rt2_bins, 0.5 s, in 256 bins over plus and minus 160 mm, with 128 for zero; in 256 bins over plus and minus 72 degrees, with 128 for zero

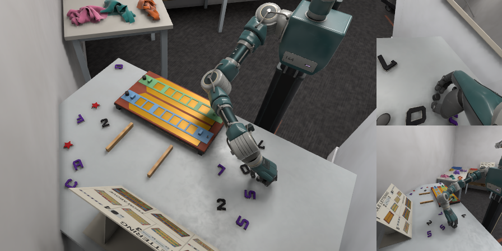R 545 88 -17, 1 0 -100, -33 94 -1, 28, tips 15 25 124, 24 68 126, 6 68 125, -10 40 66, -21 39 60. Base. Camera 1106 47 886, -54 -27 -79, -52 85 6

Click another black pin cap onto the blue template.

0 128 128 128 128 128 128 216 128 134 128 128 121 128 128 123 128 128 128 128 128 128 128 128 128 128
